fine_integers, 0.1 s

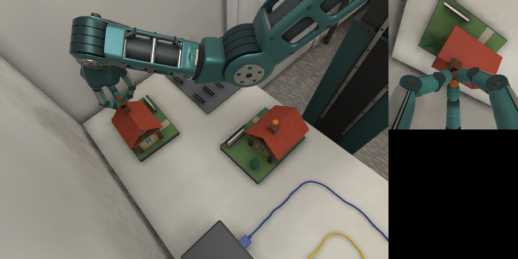R 511 -330 996, 6 -5 -100, -11 99 -5, 8, tips 0 -10 152, 11 7 152, -11 7 152. Base. Camera 493 116 1464, -17 -46 -87, -83 55 -13
51142,-33025,99594,-1648,30802,-759,786,0,-1033,15203,1134,655,15186,-1149,663,15219,0,0,0

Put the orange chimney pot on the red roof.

51481,-33119,99173,-1726,30734,-813,0,0,-352,14874,141,17,14588,-60,49,14616,9,2,5
